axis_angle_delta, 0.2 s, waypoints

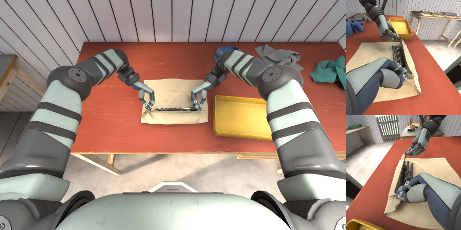R 474 -108 906, -77 0 -64, 20 95 -24, 0, tips 11 34 105, 18 40 105, 3 42 107, -10 38 102. L 474 110 907, -76 0 -65, -19 95 23, 0, tips 13 -45 99, 19 -51 106, 4 -45 104, -10 -41 102. Base. Head 0 62. Camera 121 0 1514, 47 0 -88, 0 -100 0

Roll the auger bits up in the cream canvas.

right position: -0.2 0.0 0.0; thumb: 0.7 4.1 -2.7; index: -0.3 -2.3 -1.4; middle: 0.2 -1.5 -0.9; ring: 0.0 0.0 0.0
left position: -0.2 0.0 0.0; thumb: 0.5 -2.3 -1.6; index: -0.2 2.6 -1.3; middle: 0.1 0.9 -0.5; ring: 0.0 0.0 0.0
base: 0.1 0.0 0.0
head: 0.1 -0.1
